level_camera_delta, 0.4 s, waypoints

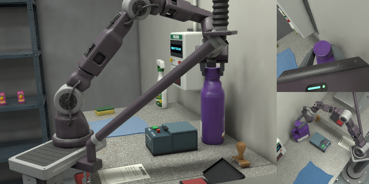R 278 179 1166, 20 64 74, 96 0 -27, 56. Camera 450, -1 21 98, 100 5 0

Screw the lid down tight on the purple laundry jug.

R500502500499530500490
